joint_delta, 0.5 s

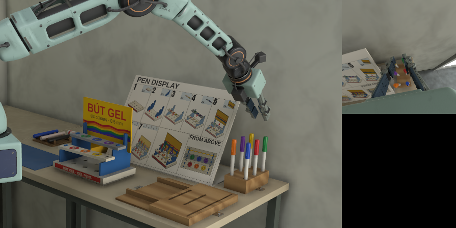R joints 13 60 26 65 1 16 147, 851 88 207, 66 30 -68, 41 -91 0, 27. Torso joints 418. Base. Camera -196 -1159 567, 50 84 -23, 86 -50 5

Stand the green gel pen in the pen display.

R481560477469511460499500 B500500500
